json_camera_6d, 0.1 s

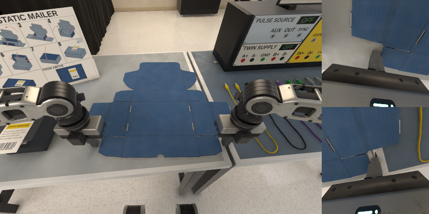R 214 115 455, 0 65 76, 100 -1 0, 0. L -217 118 452, 0 64 76, 100 -1 1, 0. Base. Head -1 50. Camera 434, 0 -65 -76
{"right": {"position": [0.214, 0.115, 0.455], "rotation": [-0.010, -0.760, 0.650, 1.000, -0.009, 0.004], "gripper": 0.000}, "left": {"position": [-0.217, 0.118, 0.452], "rotation": [-0.010, -0.764, 0.645, 1.000, -0.007, 0.007], "gripper": 0.000}, "base": [0.000, 0.000, 0.000], "head": [-0.017, 0.869]}

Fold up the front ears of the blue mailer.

{"right": {"position": [0.214, 0.116, 0.458], "rotation": [-0.009, -0.761, 0.649, 1.000, -0.007, 0.005], "gripper": 0.000}, "left": {"position": [-0.216, 0.120, 0.454], "rotation": [-0.010, -0.764, 0.645, 1.000, -0.008, 0.007], "gripper": 0.000}, "base": [0.000, 0.000, 0.000], "head": [-0.018, 0.868]}
